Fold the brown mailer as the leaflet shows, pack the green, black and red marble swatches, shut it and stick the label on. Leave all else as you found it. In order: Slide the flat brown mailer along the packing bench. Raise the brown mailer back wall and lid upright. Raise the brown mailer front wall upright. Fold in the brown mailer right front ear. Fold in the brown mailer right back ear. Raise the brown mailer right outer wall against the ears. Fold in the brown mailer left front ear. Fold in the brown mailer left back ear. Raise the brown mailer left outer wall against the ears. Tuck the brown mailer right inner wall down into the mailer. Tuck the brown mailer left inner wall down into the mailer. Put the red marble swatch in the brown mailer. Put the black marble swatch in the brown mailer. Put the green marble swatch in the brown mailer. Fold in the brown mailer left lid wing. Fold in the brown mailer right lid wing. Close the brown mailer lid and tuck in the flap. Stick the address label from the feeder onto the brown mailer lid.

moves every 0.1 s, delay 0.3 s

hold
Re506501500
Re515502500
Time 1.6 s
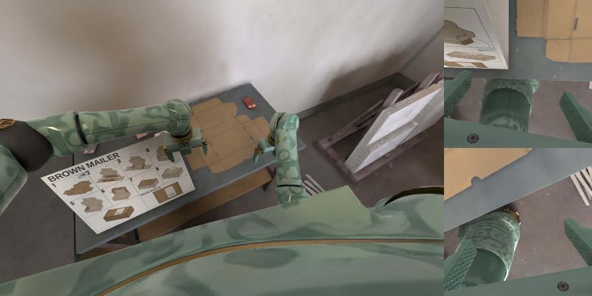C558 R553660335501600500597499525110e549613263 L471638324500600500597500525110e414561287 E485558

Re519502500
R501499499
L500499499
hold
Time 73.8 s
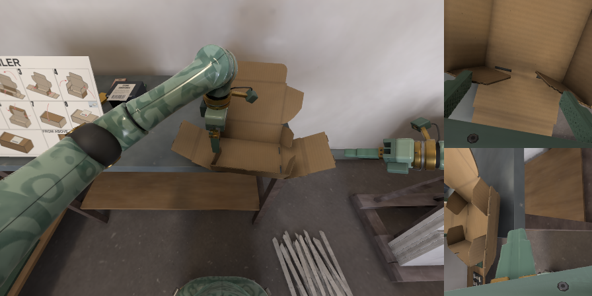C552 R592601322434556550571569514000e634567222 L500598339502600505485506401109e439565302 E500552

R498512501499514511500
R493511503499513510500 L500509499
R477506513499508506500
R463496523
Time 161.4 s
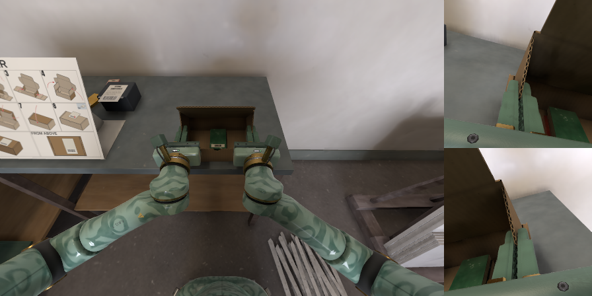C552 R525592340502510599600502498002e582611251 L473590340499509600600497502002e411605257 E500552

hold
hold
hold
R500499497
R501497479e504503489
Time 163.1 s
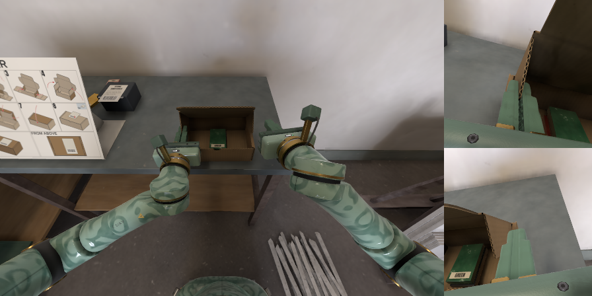C552 R535580335486535592599498516000e594603258 L473590340498509600600497502002e411605257 E500552

R496459500489488500500e484476543
R486461499491489499500e482470544
R474470498494492498500
R461485497496495499500
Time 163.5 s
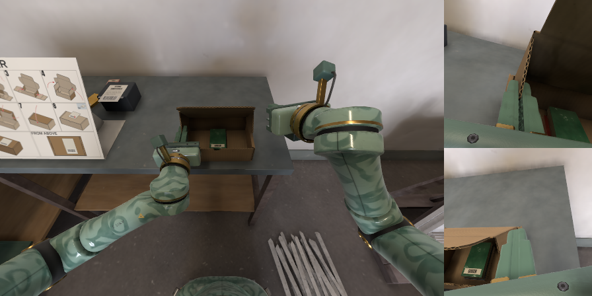C552 R534566337476549583596500528000e587596274 L473590340498509600600497502002e411605257 E500552

R453499495498497499500
R451507491499497498500e463500508
R454511486498497499500
R469516482
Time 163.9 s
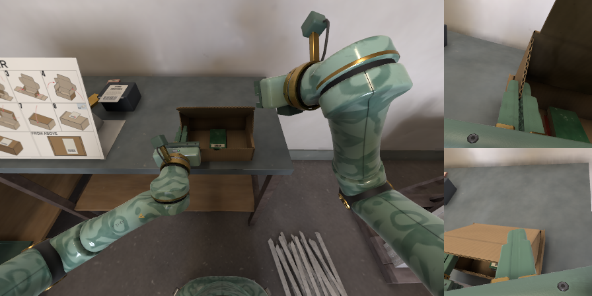C552 R519559336470555578593500536000e575587287 L473590340498509600600497502002e411605257 E500552

R485522481
R490525487502500501500
R488527493505501502500
R488527500508503503500
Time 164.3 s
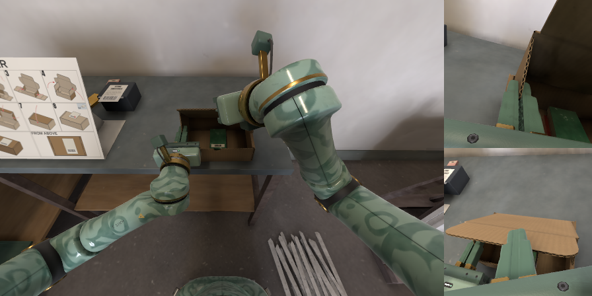C552 R505565329469557576593500538000e566591285 L473591340498509600600497502002e411605256 E500552

R490525504511503504500
R493520507512503505500
R495516508512503505500e520500496
R497512506511503503500e515499497
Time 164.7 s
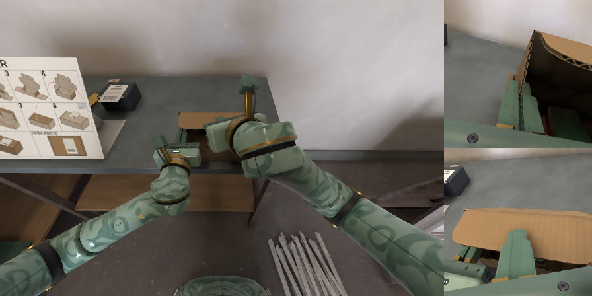C552 R500576328470545584594500534000e572596280 L473591340498509600600497502002e411605256 E500552

R497508503509502503500e509501496 L500500500499500501522
R498505500505501502500e504501497
hold
hold
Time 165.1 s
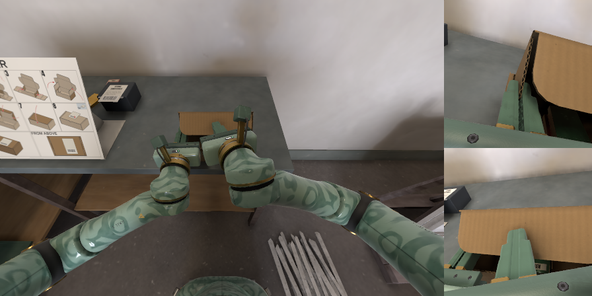C552 R498580330472528592596500529000e578596278 L473591340498510600600497502017e411605256 E500552

L500500497
L500498479
L497496464500501500476e492504480
L481497474499504501500e468490484
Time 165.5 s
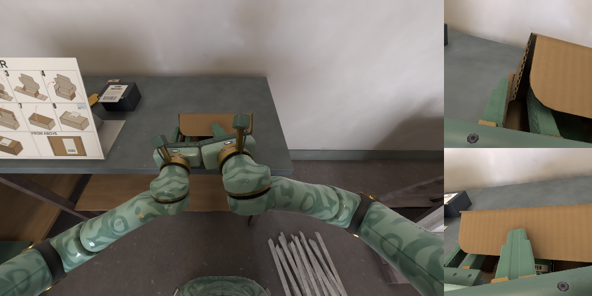C552 R498581330472527592596500529000e578596277 L473591340498510599600498502024e411605257 E500552

L469500494498508502500e449473491
L479502507495509502500
L495503513492508501500
L504504515491508501500
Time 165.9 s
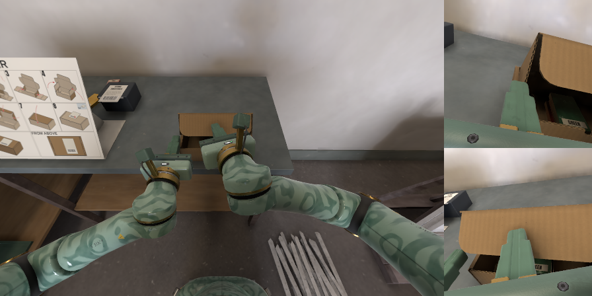C552 R498581330472527592596500529000e578596278 L466590330505512599600499495000e398601250 E500552

L505504515491508501500
L504504513491508501500
L504506511490508502500
L505506510490508502500
